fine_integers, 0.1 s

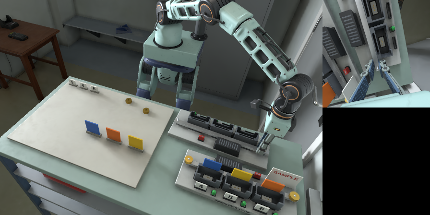R 458 498 932, 0 -1 -100, -100 9 0, 15. Base. Camera 1070 285 1616, -69 -20 -70, -32 95 5
45772,49791,93152,21123,-23179,75,1514,0,0,0

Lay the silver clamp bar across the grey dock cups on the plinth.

45639,49742,92952,21092,-23150,147,0,-4,-6,-1
